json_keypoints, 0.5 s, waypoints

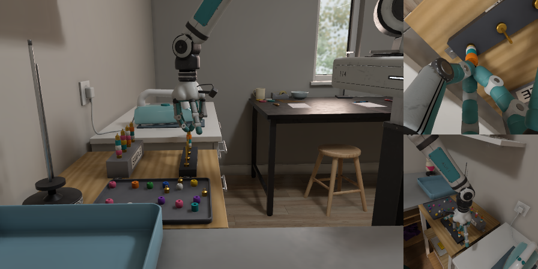R 535 -300 96, 0 0 -100, 99 -15 0, 0, tips 0 -6 146, 110 -36 132, 7 7 147, -6 6 147, -108 -35 134. Base. Camera 632 669 313, -14 -96 -24, -99 15 -2
{"arm": {"points": [534.5, -300.1, 216.5, 524.8, -298.2, 96.4, 545.0, -301.4, 96.5], "thumb": [0.0, -6.1, 145.6], "index": [110.0, -35.6, 131.9], "middle": [7.0, 6.8, 146.5], "ring": [-6.1, 6.4, 147.0], "little": [-107.6, -34.7, 134.0]}, "base": [0.0, 0.0, 0.000]}

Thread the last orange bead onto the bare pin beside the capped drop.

{"arm": {"points": [535.4, -300.2, 223.4, 515.9, -296.7, 103.4, 555.6, -302.9, 103.5], "thumb": [0.0, -17.7, 146.8], "index": [111.5, -36.1, 130.4], "middle": [10.6, 14.3, 146.7], "ring": [-10.7, 14.7, 147.1], "little": [-111.4, -36.2, 130.6]}, "base": [-0.1, 0.0, 0.000]}
